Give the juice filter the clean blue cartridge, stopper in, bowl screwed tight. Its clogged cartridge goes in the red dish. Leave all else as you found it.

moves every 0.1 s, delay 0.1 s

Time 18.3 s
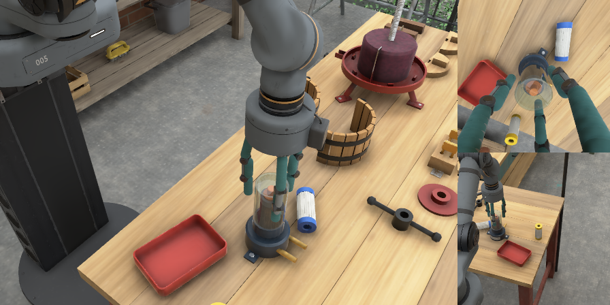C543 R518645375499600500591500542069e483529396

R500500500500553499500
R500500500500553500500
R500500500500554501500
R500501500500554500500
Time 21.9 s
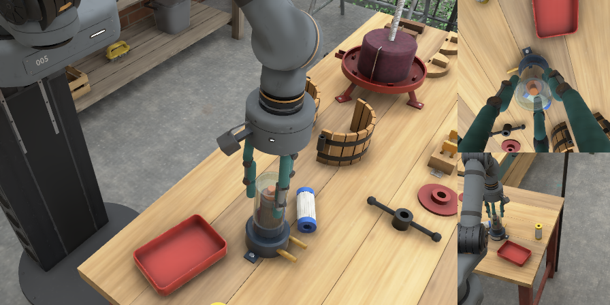C543 R518644375499600500400500509056e479530393

R500496500500450499500
R500496500501469500500
hold
hold
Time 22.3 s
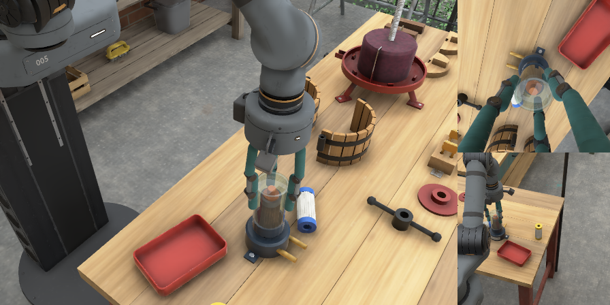C543 R518644375500600500412500452056e478530393

hold
R500496500501500500513
hold
hold
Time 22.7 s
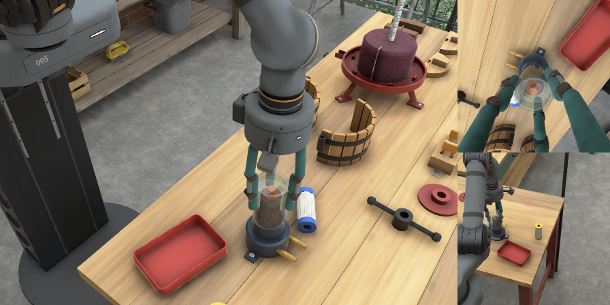C543 R518643375500600500412500452061e478530393

hold
R499502500500501500500
hold
R499500501500512500500
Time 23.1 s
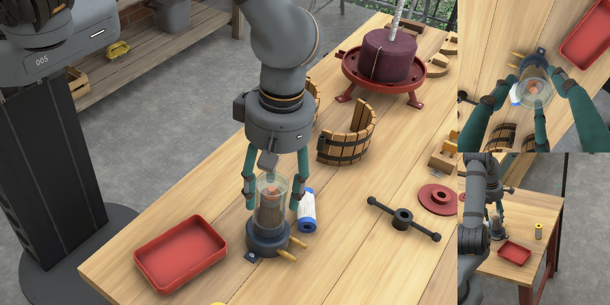C543 R518643375500600500412500453069e478530393

R500500500500533500500
R501501500500548500500
R500501500500553500500
R499500500500554500500
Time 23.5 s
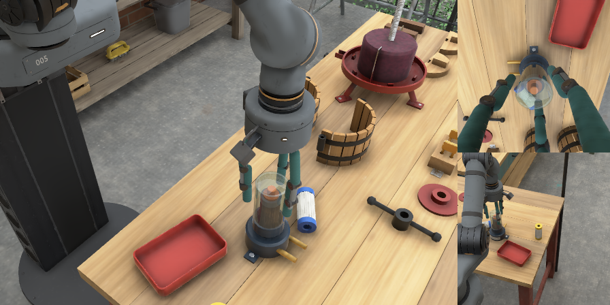C543 R518643375500600500400500504069e479529393

R499500500501554500500
R500500500501554500500
R501501500500553500500
R501501500500553500500
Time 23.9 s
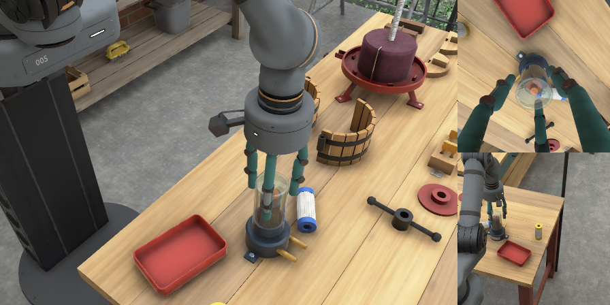C543 R518644375500600500443500582069e480529394

R500500501500553500500
R499500500500554500500
R500500500500554500500
R500500500500553500500
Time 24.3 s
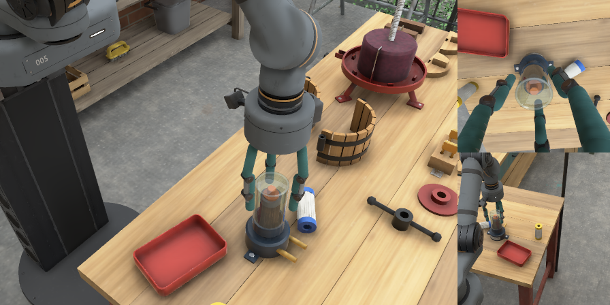C543 R518644375500600500512500599069e481528395

R500500500500553500500
R500500500500553500500
R500500500500553500500
R500501500500554500500
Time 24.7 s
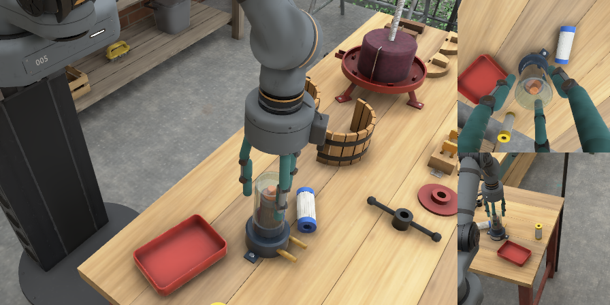C543 R518644375500600500586500551069e482528396

R500501500500554500500
R500500500500553500500
R500500500500553500500
R500500500500553500500
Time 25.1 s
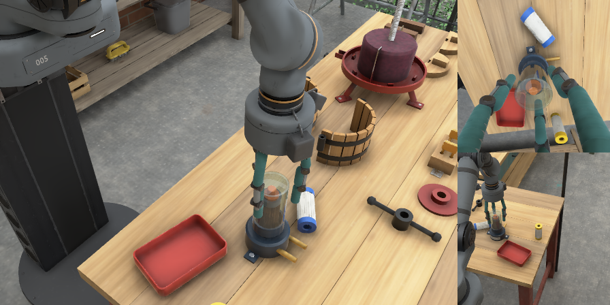C543 R518644375500600500598500482069e483528397

R500500500500553500500
R500500500500541500500
R500500500500520500500
hold
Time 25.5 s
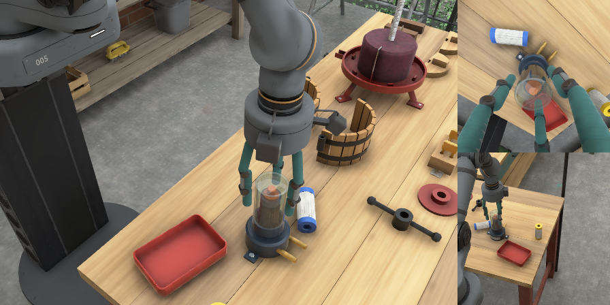C543 R518644375500600501565500424069e483528399

hold
R500500500499499500460
R500500501499499500460
R501500501500500500460
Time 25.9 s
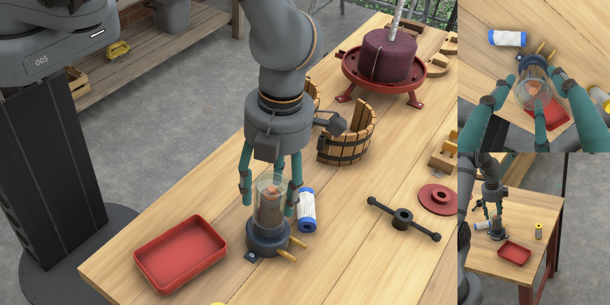C543 R518644375500600500565500424067e484528399

R500501500500500500460
R500501499500500500460
R500501500500500500490
R500501500500496500490
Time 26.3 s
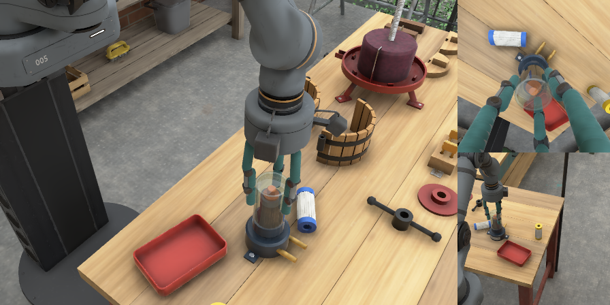C543 R518644375500600500565500424056e484528399

R500500500500477500490
R500500500500457500500
R500500500500448500500
R500500500500447500500
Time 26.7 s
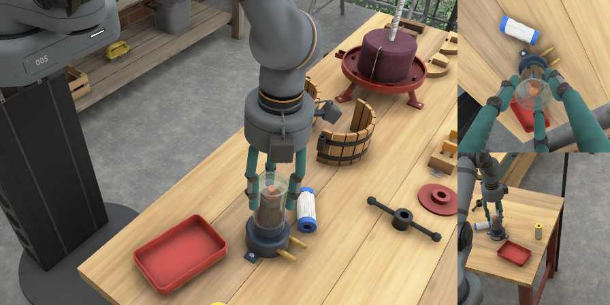C543 R518644375500600500595500468056e483528398

R500500500500447500500
R500499500500447500500
R500499500499446500500
R500499500499446500500
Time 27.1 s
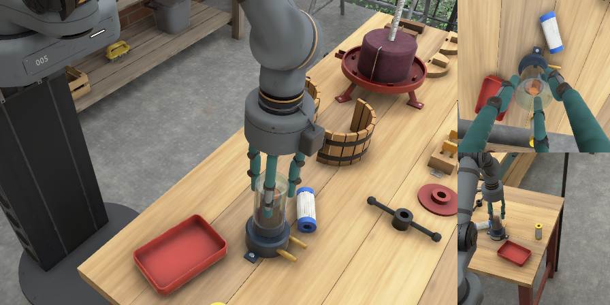C543 R518644375500600500593500538056e482528397

R500499500499447500500
R500499500499447500500
R500499500499446500500
R500498500499446500500
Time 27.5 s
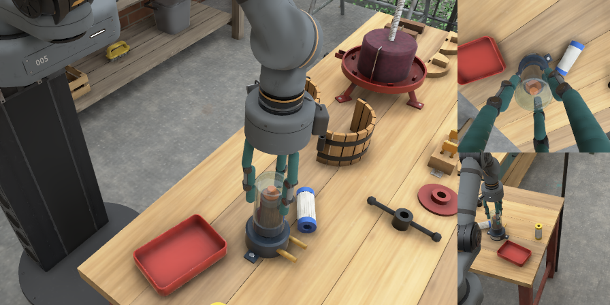C543 R518644375500600501535500593056e481528395

R500498500499447500500
R500498500499447500500
R500498500499446499500
R500498500499446499500
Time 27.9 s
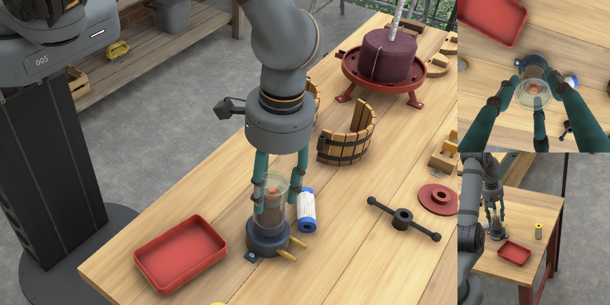C543 R518644375500600500456499590056e480529394

R500498500499447499500
R501497500500447499500
R501497500500446499500
R500497500500446499500
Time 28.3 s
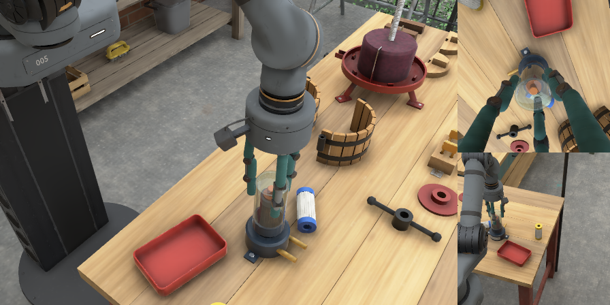C543 R518644375499600500404499529056e479529394

R500497500500447499500
R501497500500451499500
R500498500500469499500
R500500500500489500500
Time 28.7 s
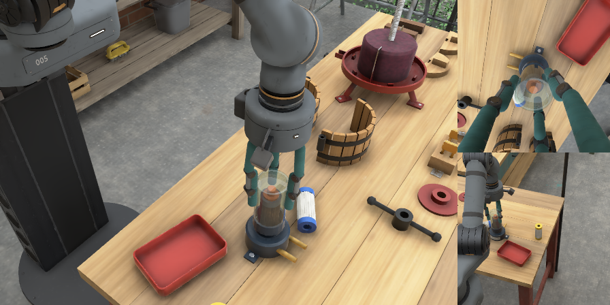C543 R518643375500600500410500456056e478529393

hold
hold
R500489500
R500476500
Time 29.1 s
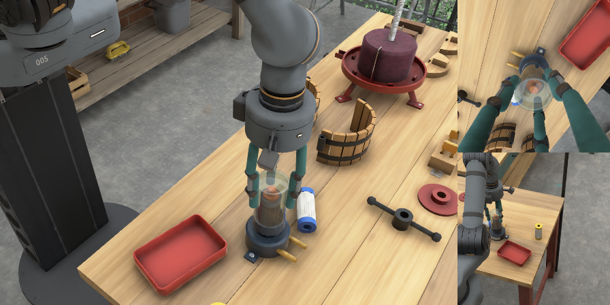C543 R518641375500600500412500452056e477529393

R499462500
R499453501
R499454500
R499462499500501500500
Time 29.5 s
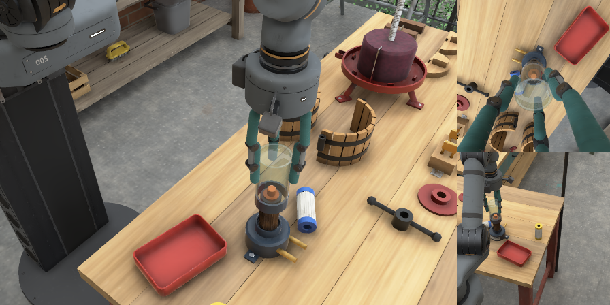C543 R518625375501600500412500453056e472522395

R497476494500504500500
R493488488500507501500
R487499479501512501500
R483505472501516500500
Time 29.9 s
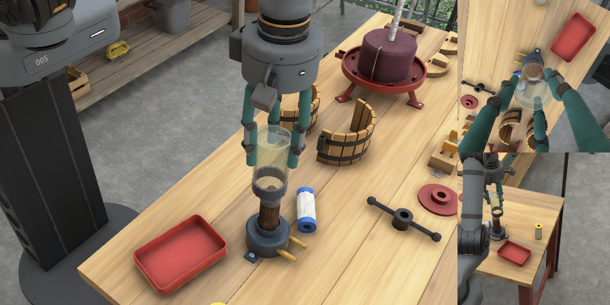C543 R516616372500600500408500460056e468518396

R481507468500518500500
R480507468499518500500
R480507469499518500500
R481508469500518500500
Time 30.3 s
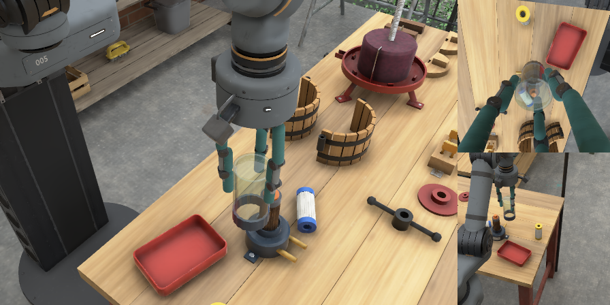C543 R506619356500600500401500490056e463519386

R484513474500515500500
R488521480500511500500
R493531489499507500500
R497541494
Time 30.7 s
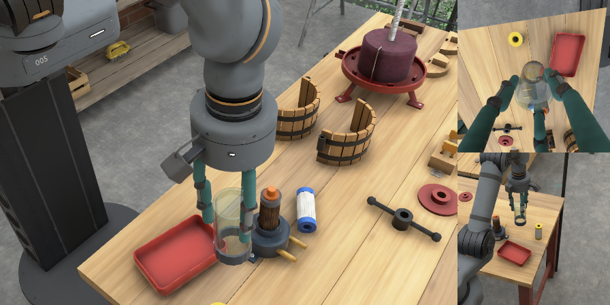C543 R501627348500600500400500507056e461522381

R499548498
R500550500
R500542500
R500531501
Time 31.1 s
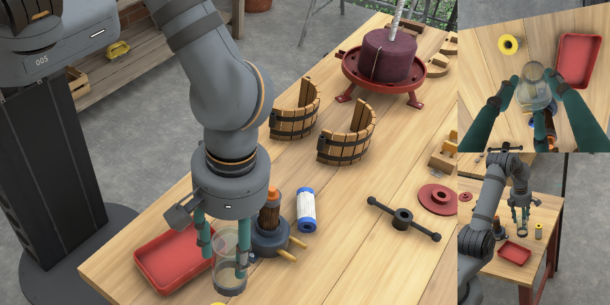C543 R500648347499600500400499508056e467531375

R500521501
R500514501
R501506500
hold
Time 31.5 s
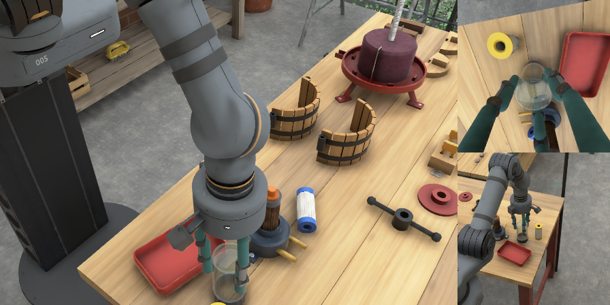C543 R500656347500600500400500508056e470538373

R500501500
hold
R500502500500501500522
hold
hold
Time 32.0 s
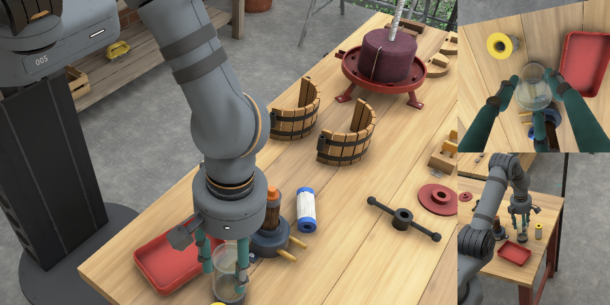C543 R500656347500600500400500509059e470538373

hold
R500499500
hold
R500498500
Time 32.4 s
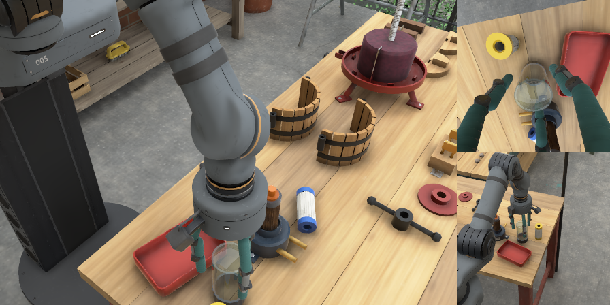C543 R500656347500600500400500509078e470538373

R500489500
R500478500
R500465500
R500457501
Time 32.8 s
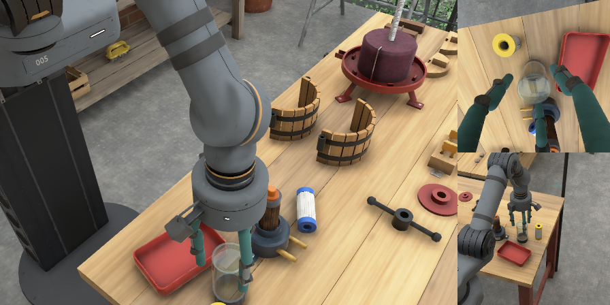C543 R500649347500600499400500509078e469535374

R501461503
R504472507
R509484514
R514492522
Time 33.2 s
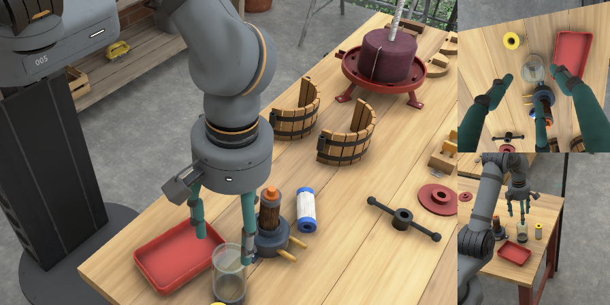C543 R501634349500600499400500509078e464526378

R521497534
R526499542
R526500543
R523501538
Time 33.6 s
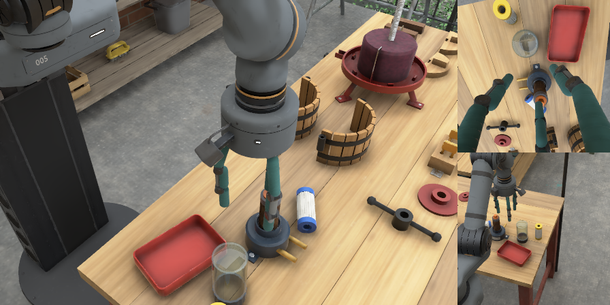C543 R513633366500600499400500509078e472524390

R517504528
R511509517
R506520508
R502529503
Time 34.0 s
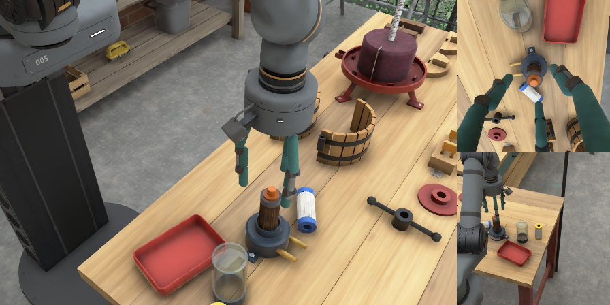C543 R518636375500600499400500509078e476525395

R500530501
R500524500
R499513499
R500504499
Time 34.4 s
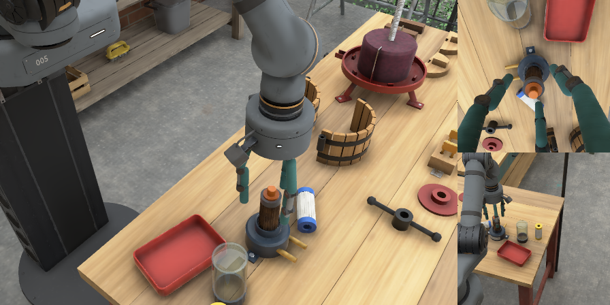C543 R518648375499600500400499509078e481531393

hold
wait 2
R499500500500500500460
R499500500500500500460
R500500500500500500460
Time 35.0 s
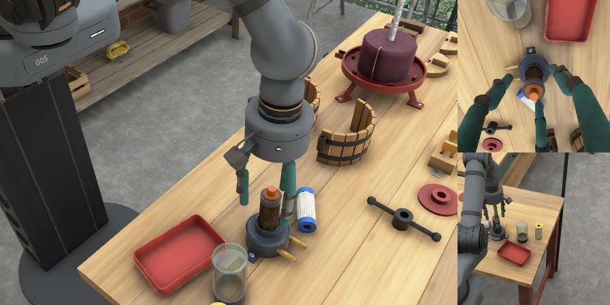C543 R518648375500600500400500509074e481532393

R500500500500500500460
hold
hold
hold
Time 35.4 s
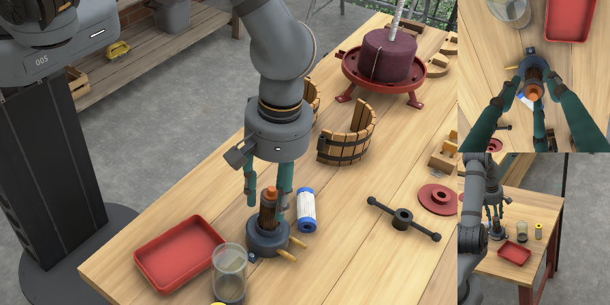C543 R518648375500600500400500509041e481532393

hold
hold
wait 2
R500500500500500500506
hold
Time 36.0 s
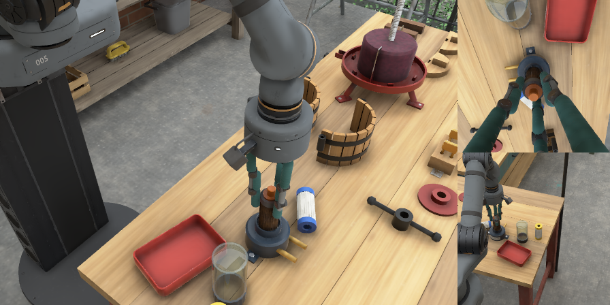C543 R518648375500600500400500509035e481532393

hold
R500498500
R500489500
R500480500500500500504
R498474500
R495474498
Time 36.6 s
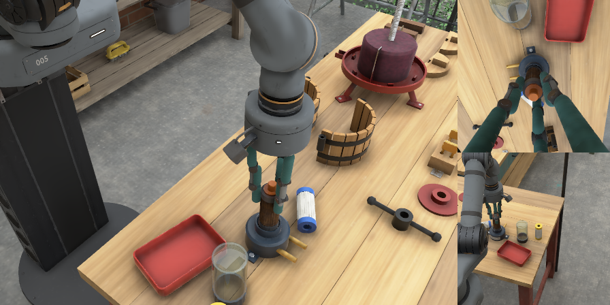C543 R518642375500600499400500509035e478527394

R487481496
R478490494
R466496490
R456499487
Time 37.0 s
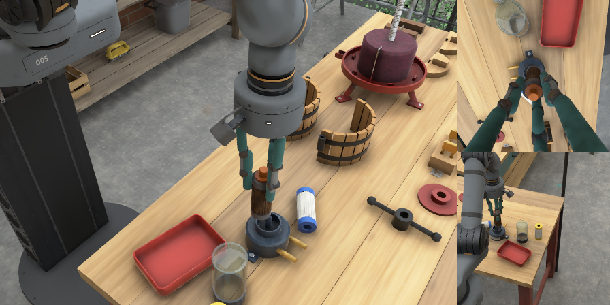C543 R512635374500600499400500509035e472522394

R450500486
R450500486
R455502488
R462505490
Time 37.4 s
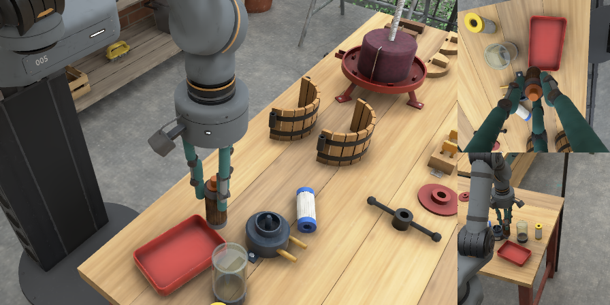C543 R489635367501600499400501509035e456515388

R472512492
R482519494
R491523497
R497522499
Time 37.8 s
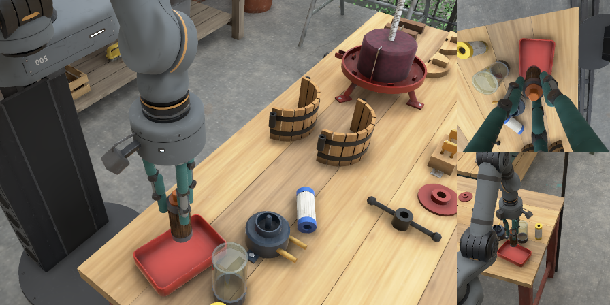C543 R478640365500600500400500509035e454516384

R499513500
hold
hold
hold
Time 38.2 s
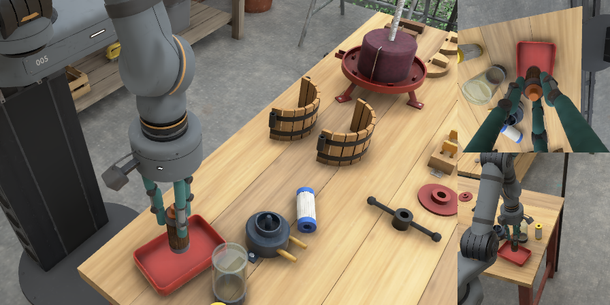C543 R478646364500600500400500509035e457520381

R501508500
R501516500
R500520500
R500519500
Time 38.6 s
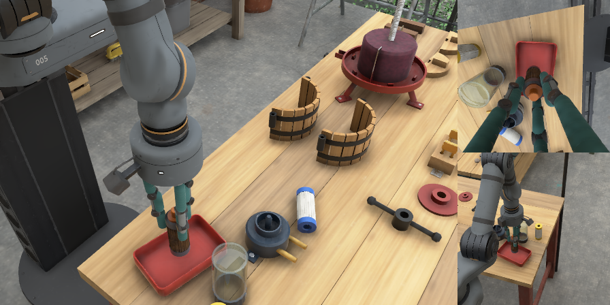C543 R478650364500600500400500509035e459522380

R500515500
R500511500
R500506500
hold
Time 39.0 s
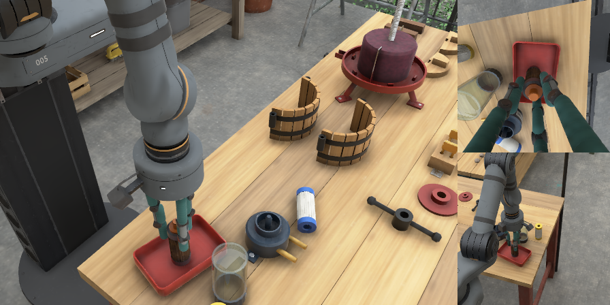C543 R478657364500600500400500509035e463527377

hold
R500501500500500500539
hold
hold
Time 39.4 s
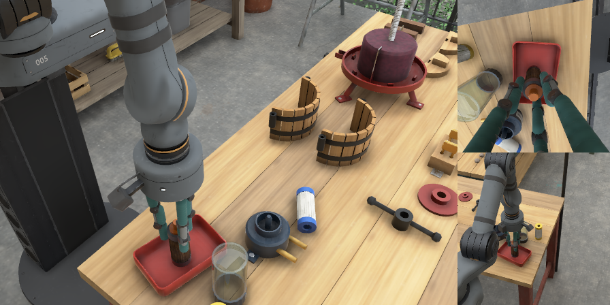C543 R478657364500600500400500509036e463527377

hold
hold
hold
hold
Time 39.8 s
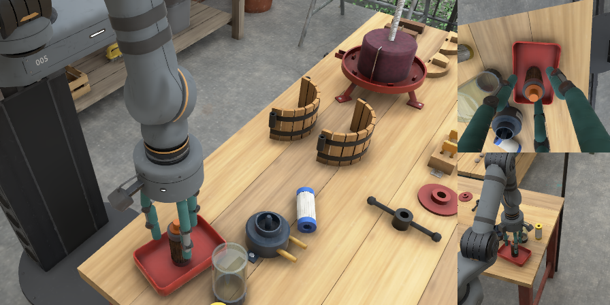C543 R478657364500600500400500509067e463528377

hold
R500494500
R500485500
R500475500
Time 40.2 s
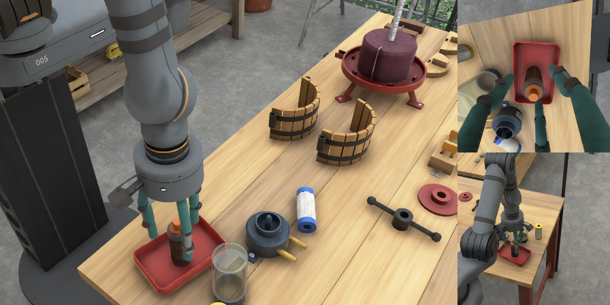C543 R478656364500600500400500509074e462527377

R501468501
R504471502
R510480504
R520489508
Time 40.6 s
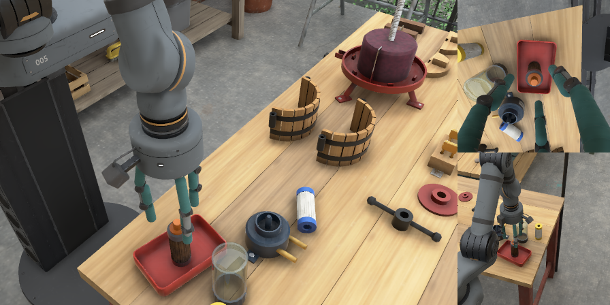C543 R479644365500600499400500509074e456518382

R532496513
R541500516
R546500518
R548500519
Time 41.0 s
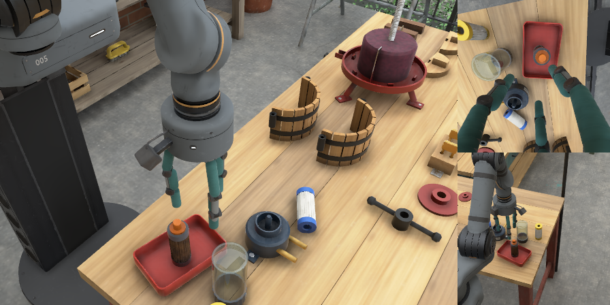C543 R491641370500600500400500509074e463519388

R549500520
R549500520
R549500520
R548500519
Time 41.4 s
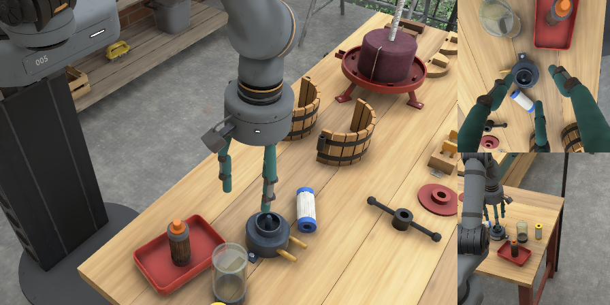C543 R516641379499600500400499509074e479527397

R547500519
R542502517
R534506513
R524513508
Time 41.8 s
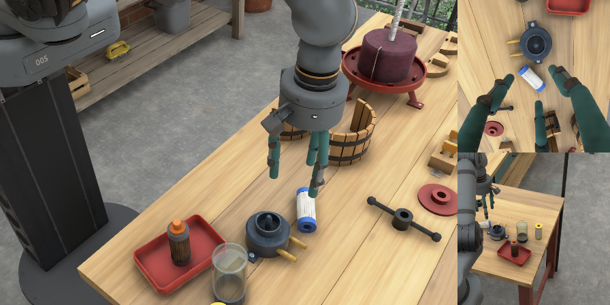C543 R533642386499600500400499509074e488534402

R514521505
R507526502
R503525500
R501518500
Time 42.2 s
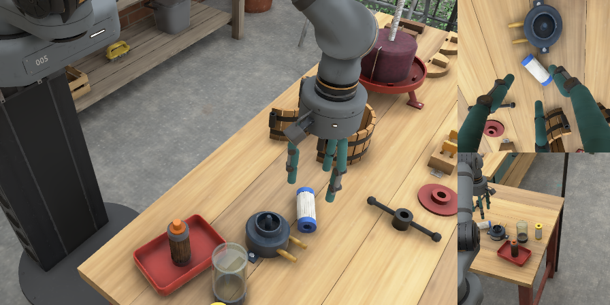C543 R541651388499600500400499509074e495545404

R500508500
hold
hold
hold
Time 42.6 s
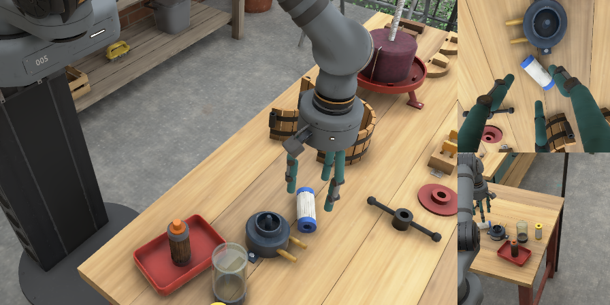C543 R541655388500600500400500509074e495546403

R500507499
R501516499
R501525499
R500529500
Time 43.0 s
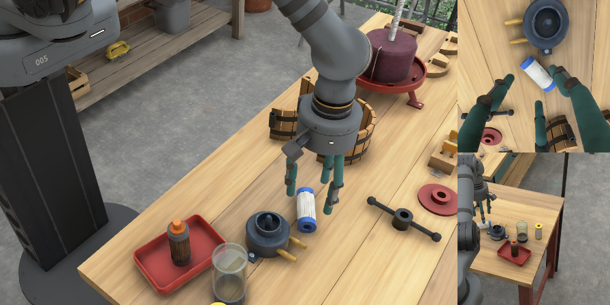C543 R541658388500600500400500509074e496549403

R500527500
R500521500
R500516500
R500511500
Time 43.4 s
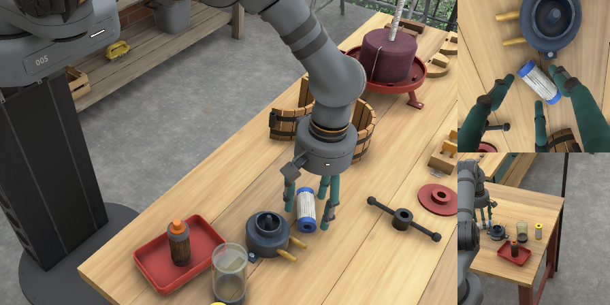C543 R541670388500600500400500509074e499558402

R500506500
hold
hold
R500500499500501500473
